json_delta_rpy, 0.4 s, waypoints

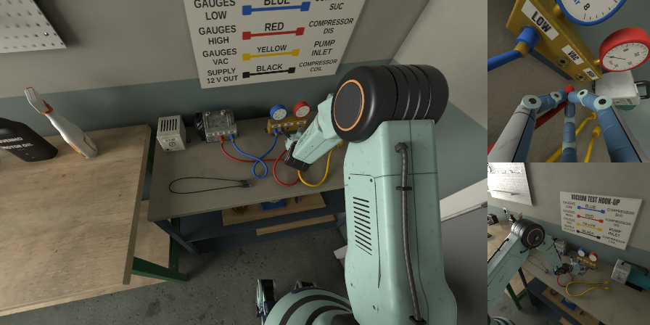R 628 8 58, 85 -20 -49, 4 -90 43, 7, tips 0 -12 147, 7 4 144, -12 9 147. Base. Camera 45 214 667, 58 3 -82, 6 -100 0

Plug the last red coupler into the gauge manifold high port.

{"arm": {"position": {"x": -2.4, "y": -16.9, "z": 2.0}, "rotation": {"roll": -1.1, "pitch": -6.8, "yaw": 14.5}, "grip": 0.00, "thumb": {"thumb_x": 0.0, "thumb_y": 15.0, "thumb_z": -8.0}, "index": {"index_x": -13.1, "index_y": -7.0, "index_z": -9.0}, "middle": {"middle_x": 19.2, "middle_y": -12.9, "middle_z": -13.0}}, "base": {"forward": 0.3, "left": -0.3, "turn_left": 0.0}}
